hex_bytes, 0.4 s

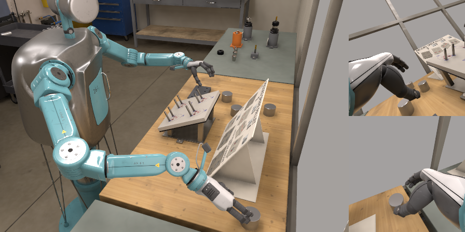R 171 659 559, 64 71 28, 41 -1 -91, 73, tips 15 3 124, 21 90 125, 4 91 125. L 143 625 1336, 42 63 -65, -57 74 35, 72, tips 15 -3 124, 21 -90 126, 4 -90 125. Base. Camera 1620, -1 53 85, 100 3 0

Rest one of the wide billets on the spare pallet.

7D18378497F980D8243D68008008008008008008008008008008008008008008003F0800800800800800800800800800800800800
